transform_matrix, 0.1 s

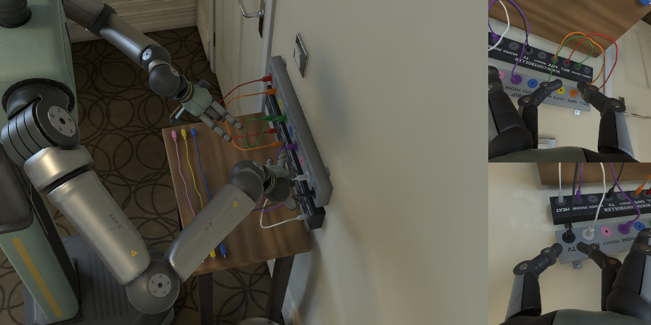R 610 -224 275, 60 20 -77, -13 98 15, 22, tips 0 -21 145, 23 101 131, 0 19 146, -23 102 130. L 485 85 261, 62 8 -78, -27 96 -11, 23, tips 0 21 145, 23 -102 129, 0 -19 147, -23 -103 129. Base. Camera 241 -971 1551, 17 55 -82, 97 -24 4
right matrix: -0.786 -0.130 0.604 0.610 -0.009 0.980 0.199 -0.224 -0.618 0.152 -0.771 0.275; gripper: 0.022; thumb: 0.000 -0.021 0.145; index: 0.023 0.101 0.131; middle: 0.000 0.019 0.146; ring: -0.023 0.102 0.130
left matrix: -0.734 -0.266 0.625 0.485 -0.275 0.958 0.084 0.085 -0.621 -0.110 -0.776 0.261; gripper: 0.023; thumb: 0.000 0.021 0.145; index: 0.023 -0.102 0.129; middle: 0.000 -0.019 0.147; ring: -0.023 -0.103 0.129
base: 0.000 0.000 0.000

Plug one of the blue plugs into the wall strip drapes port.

right matrix: -0.761 -0.023 0.648 0.571 0.069 0.991 0.115 -0.222 -0.645 0.132 -0.753 0.279; gripper: 0.023; index: 0.023 0.103 0.129; middle: 0.000 0.020 0.146; ring: -0.023 0.102 0.129
left matrix: -0.714 -0.375 0.591 0.446 -0.362 0.920 0.147 0.121 -0.599 -0.109 -0.793 0.255; index: 0.023 -0.103 0.130
